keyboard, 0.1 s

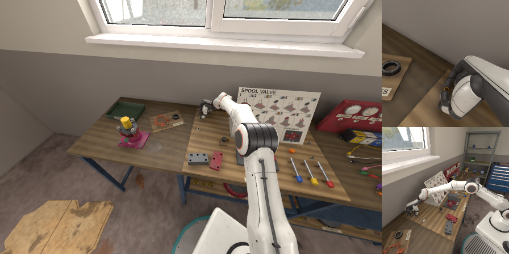R 72 674 756, -36 93 -2, -8 -2 100, 1, tips 25 50 154, 26 81 156, 9 64 89, -14 60 80, -31 59 73. Base. Camera 687, 0 73 68, 100 0 0

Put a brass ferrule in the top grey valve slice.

> d1 r8 x1
